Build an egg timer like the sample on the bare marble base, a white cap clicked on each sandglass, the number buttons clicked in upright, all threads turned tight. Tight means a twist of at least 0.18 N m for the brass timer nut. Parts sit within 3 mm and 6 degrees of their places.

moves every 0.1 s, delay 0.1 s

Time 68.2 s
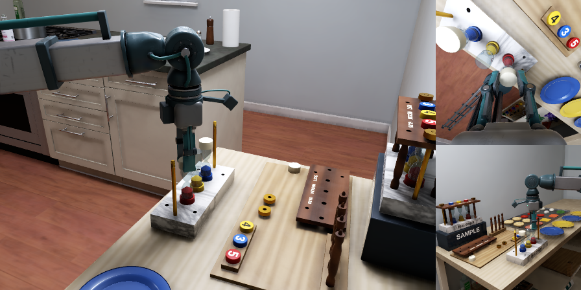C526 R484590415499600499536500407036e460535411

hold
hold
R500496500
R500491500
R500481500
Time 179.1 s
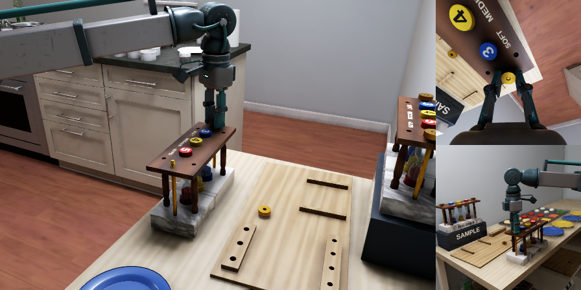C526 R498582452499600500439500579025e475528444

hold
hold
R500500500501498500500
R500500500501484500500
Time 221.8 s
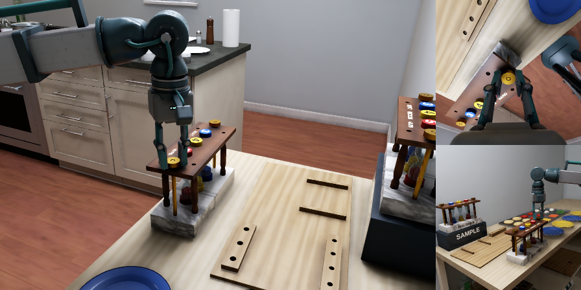C526 R479582401500600500404499472025e455528400

R499500502499581500500
R499500502499580500500
R500500502500573500500
R500500502500562499500
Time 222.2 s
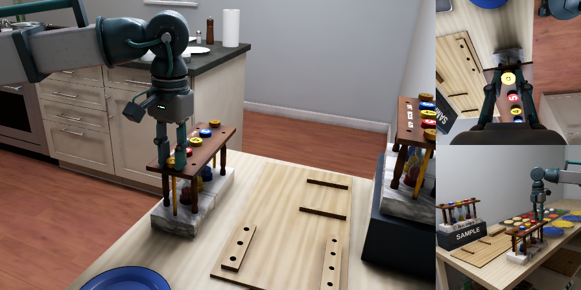C526 R479582401499600499418499557025e455528400

R500500501500542499500
hold
hold
R500499501499503500500
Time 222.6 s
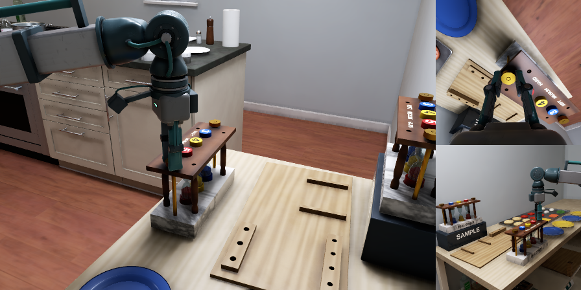C526 R479582401499600500459500591025e455528400

hold
hold
R500499501500500500510
hold
hold
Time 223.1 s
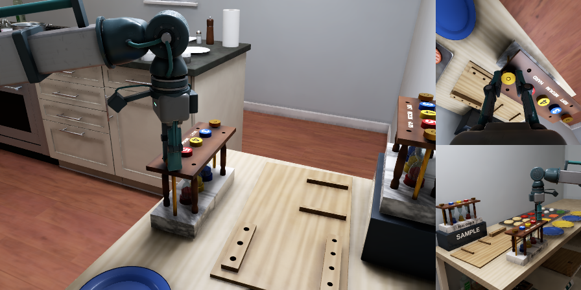C526 R479582401499600500462500593025e455528400

hold
hold
hold
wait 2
R500501500500497500500
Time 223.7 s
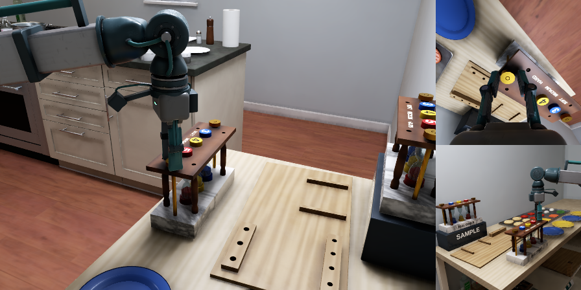C526 R479581402499600500462500593035e455528400

R500501500500485500500
R500500500500469500500
R500500500500451500500
R500500500500438500500
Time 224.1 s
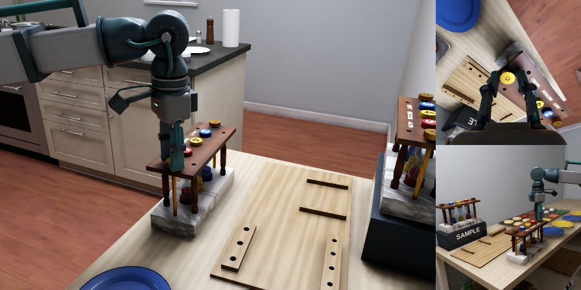C526 R479581402499600499445500584035e455528400

R500500500501429500500
R500500500501426501500
R500500500501424501500
R500500500501424501500
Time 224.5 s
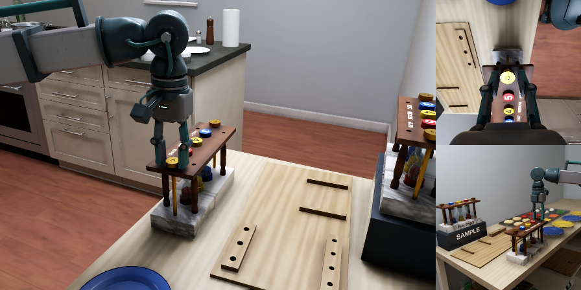C526 R479581402499600499403499523035e455528400

R500500500501424500500
R500500500501424500500
R500500500501424500500
R500500500500424500500
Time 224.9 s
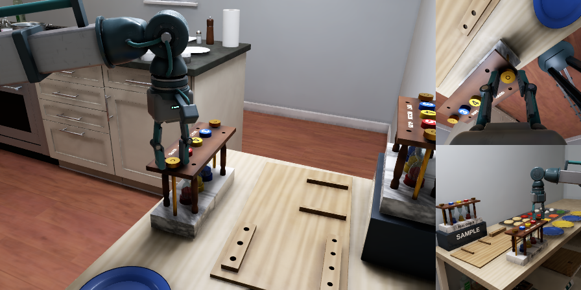C526 R479581402499600500417499444035e455528400

R500500500500424501500
R500500500500424501500
R500500500501424501500
R500500500501424501500
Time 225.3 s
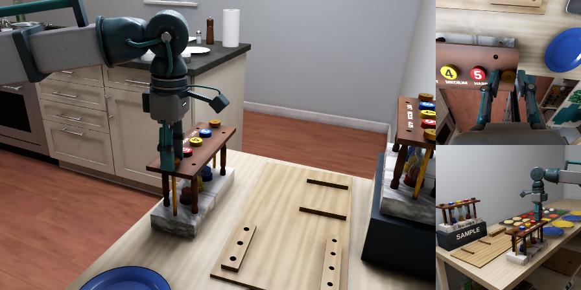C526 R479581402499600499486499401035e455528400

R500500500501424500500
R500500500501423500500
R500500500501423500500
R500500500501424501500
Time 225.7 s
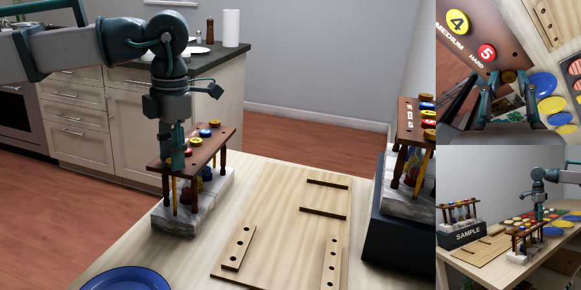C526 R479582402499600500564500423035e455528400

R500500500500424501500
R500500500500425500500
R500500500501432500500
R500500500501442500500
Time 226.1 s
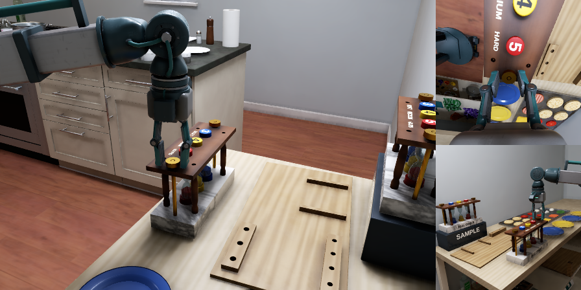C526 R479582402499600499600501496035e455528400

R500500500500461500500
R500500500500479500500
hold
R500500500500497500481
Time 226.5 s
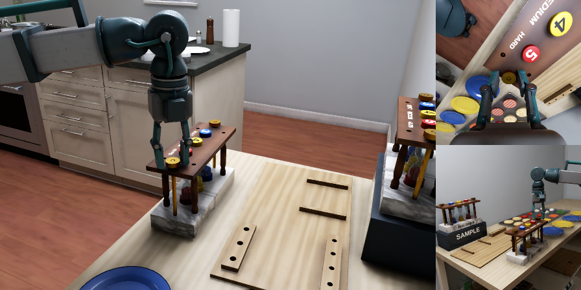C526 R479582402499600499593501537035e455528400

hold
hold
hold
hold
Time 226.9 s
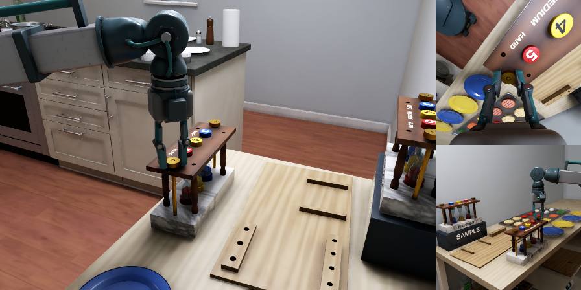C526 R479582402499600499592501538026e455528400

hold
R500500500500503501500
R500500500500514500500
R500500500500528500500
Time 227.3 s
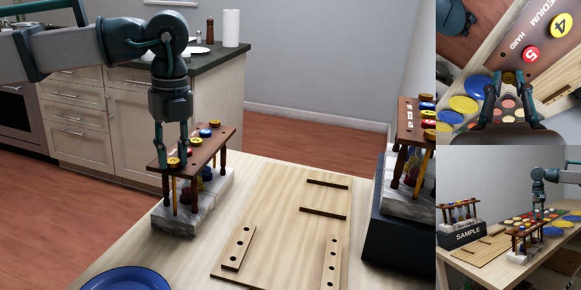C526 R479582402499600499593501537025e455528400

R499500500500543500500
R499500500499555500500
R499500499499562500500
R499500499499565500500
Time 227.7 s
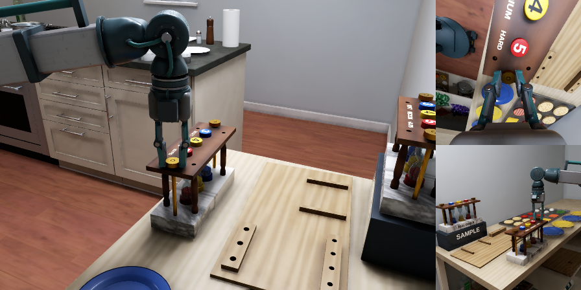C526 R479582402499600500600501491025e455528400

R499500499499566500500
R499500500499567500500
R499500500499567500500
R498500500499566500500
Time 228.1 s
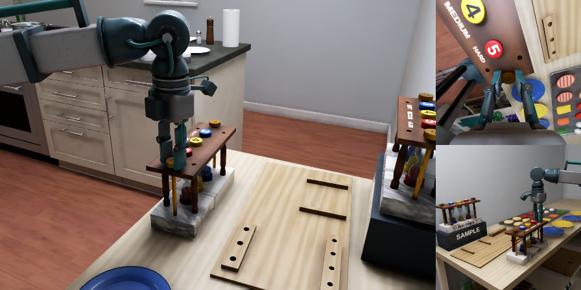C526 R480582402499600500569501428025e455528400

R498500500499560500500
R498500500499551500500
R498500500499534500500
R498500500499519500500
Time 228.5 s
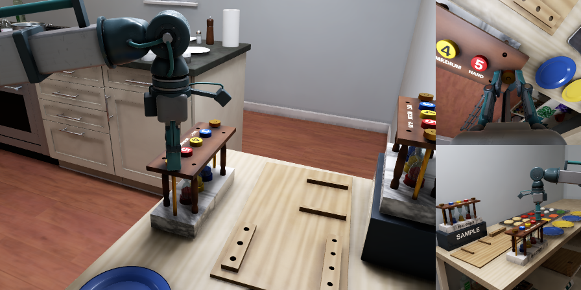C526 R480582401499600500513500401025e455528400

hold
hold
hold
hold
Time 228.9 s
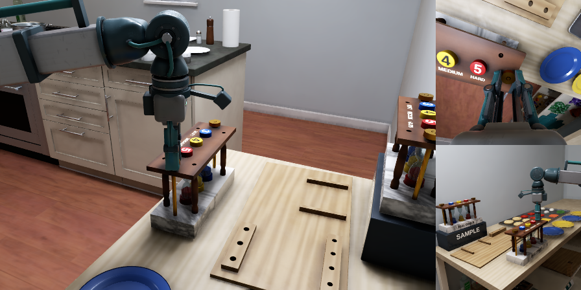C526 R480582401499600500501500400025e455528400

R498500501499509500500
R498500501499519500500
R498500501499527500500
R498500501499530500500
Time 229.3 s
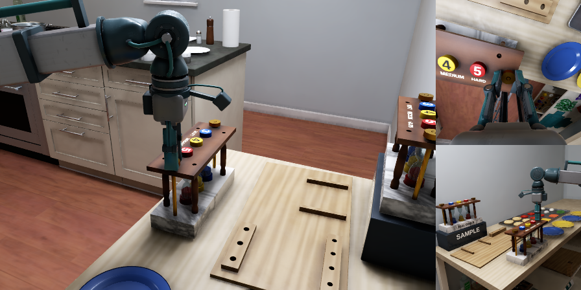C526 R480582401499600500490500401025e455528400

R498500501499531501500
R498500501499531501500
R498500501499532501500
R498500501499532500500
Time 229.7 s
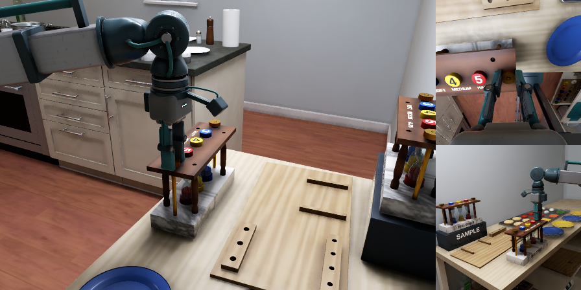C526 R480582401499600500457499410025e455528400

R498500501500532500500
R498500501500532500500
R498500501500532501500
R498500501500532500500
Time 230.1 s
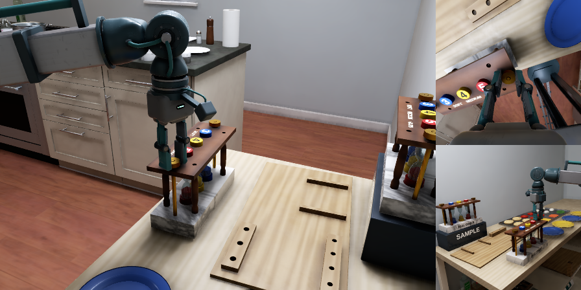C526 R480582401499600499429499430025e455528400

R499500501500531500500
R499500501500531500500
R499500501500532500500
R499500501500532500500
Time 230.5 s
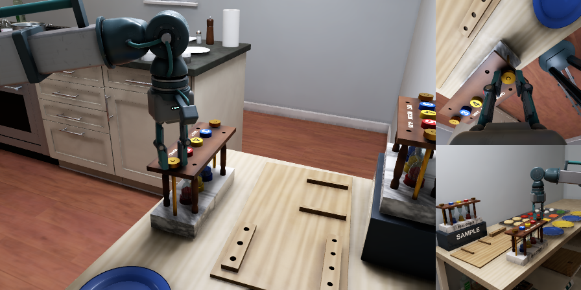C526 R479582401499600500409499458025e455528400

R499500501499532500500
R499500501499532500500
R499500501499532500500
R499500501500532500500
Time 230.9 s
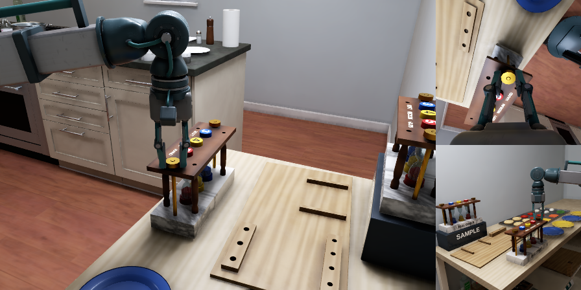C526 R479582401499600499400499491025e455528400

R499500501500526500500
R499500501500520500500
R499500501500515500500
R499500501500513500500
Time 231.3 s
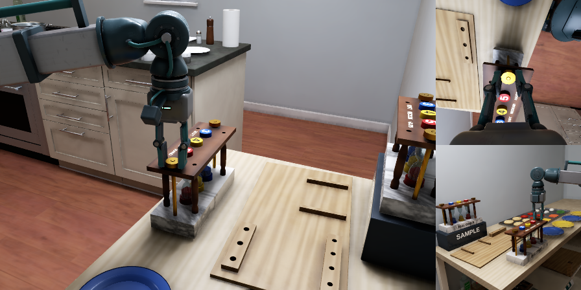C526 R479582401499600499402499518025e455528400

R499500501500512500500
R500500500500499500500
hold
hold
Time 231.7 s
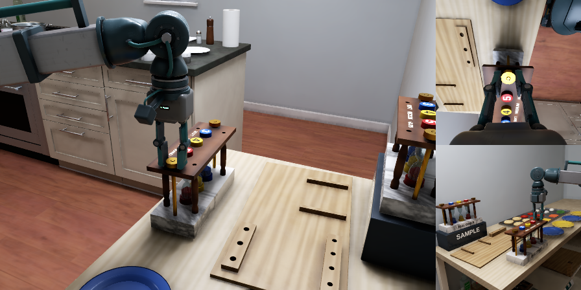C526 R479582401499600499403499525025e455528400

hold
hold
R500500500500506500500
R500500500500514500500
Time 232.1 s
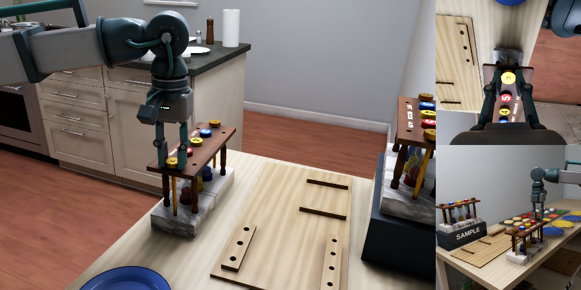C526 R479582401499600499403499522025e455529400

R500500500500519500500
R500500500500519500500
R500500500500514500500
hold
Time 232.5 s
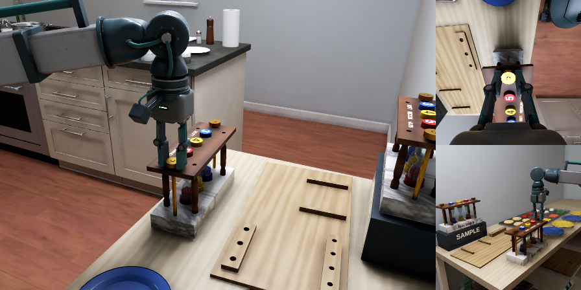C526 R479582401499600499408499538025e455529400

hold
hold
hold
hold
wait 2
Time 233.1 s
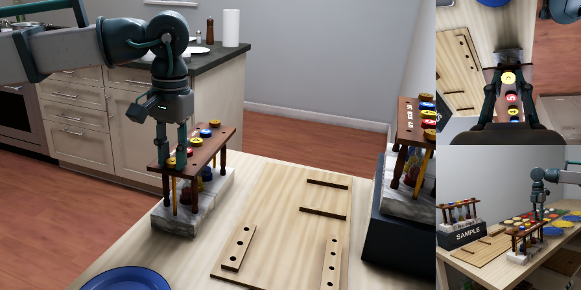C526 R479582401499600499409499542025e455529400

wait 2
R500500500500506500500
R500500500500510500500
R500500500500513500500
R500500500500513500500
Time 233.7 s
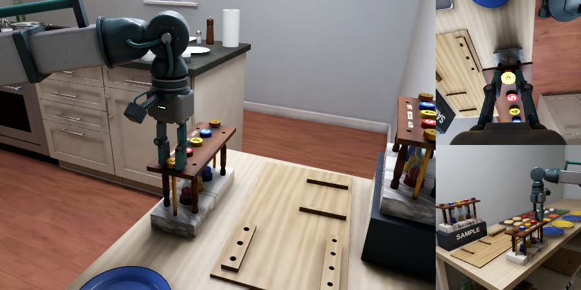C526 R479582401499600499412499547025e455529400

hold
hold
hold
hold
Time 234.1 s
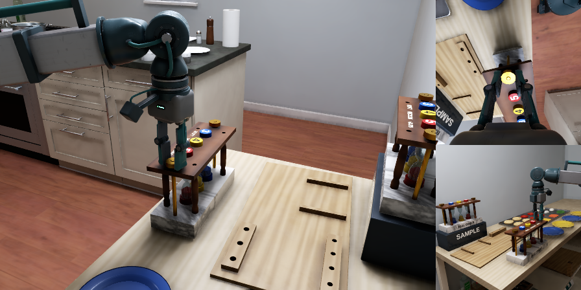C526 R479582401499600499416499554025e455529400

hold
R501500500500502500510
hold
hold
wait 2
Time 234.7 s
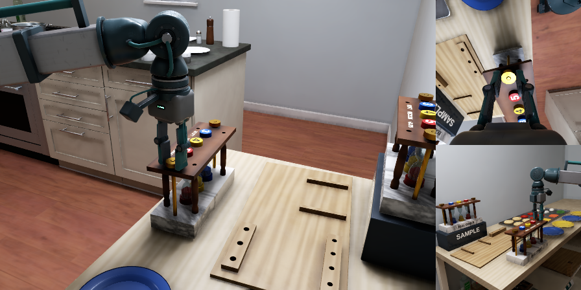C526 R479582401499600499416499555033e455529400

hold
R499497500
R500491500500500499500
R500482501501497499500
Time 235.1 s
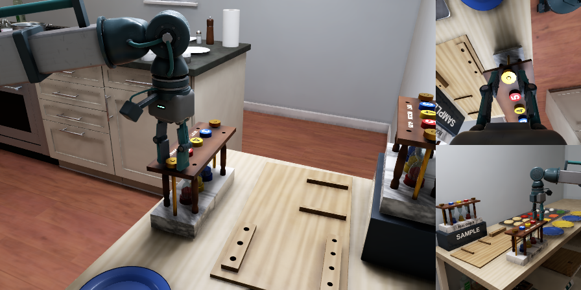C526 R479581401499600499417499555036e455528400

R502473504501493499500
R504474511501482499500
R508481521500467500500
R511491530500453500500
